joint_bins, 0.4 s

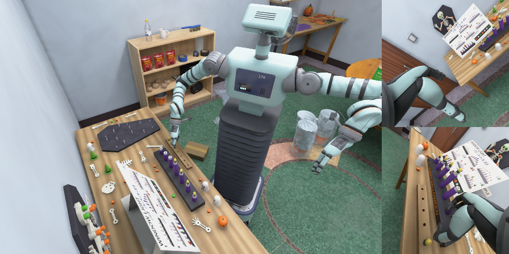R joints -14 51 -8 125 54 -65 32, 335 -321 89, 0 1 -100, 97 25 0, 20, tips 13 16 90, 14 62 91, 5 37 63. L joints 25 98 -11 118 115 -68 29, 419 350 372, 0 0 -100, -91 42 0, 81, tips 13 10 103, 18 -89 104, 3 -90 105. Torso joints 329. Base. Camera 1057 179 957, -67 -37 -65, -47 88 -2

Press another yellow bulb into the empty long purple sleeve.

109 130 130 108 125 167 95 64 128 128 128 128 128 128 128 128 128 129 128 128 128 128 128 128 255 128 128 128 128 128 128 128 128 128 128 128 128 128
